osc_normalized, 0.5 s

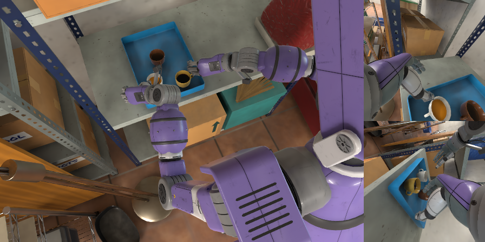R 572 29 852, 71 -1 -70, 0 100 -1, 65, tips 15 7 125, 21 87 126, 4 87 126, -12 85 122. L 573 290 860, 66 -17 -73, -11 -99 13, 70, tips 15 -5 124, 21 -90 125, 4 -89 125, -13 -88 122. Camera 69 298 1702, 34 -12 -93, -37 -93 -1

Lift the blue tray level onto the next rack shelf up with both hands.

[-0.539, -0.006, 0.160, 0.000, 0.000, 0.000, -1.00, -0.001, -0.075, -0.011, 0.001, 0.079, -0.011, 0.000, 0.082, -0.005, 0.000, 0.088, 0.002, -0.564, -0.005, 0.156, 0.000, 0.000, 0.000, -1.00, -0.001, 0.059, -0.005, 0.001, -0.064, -0.005, 0.000, -0.067, 0.001, 0.000, -0.073, 0.001]
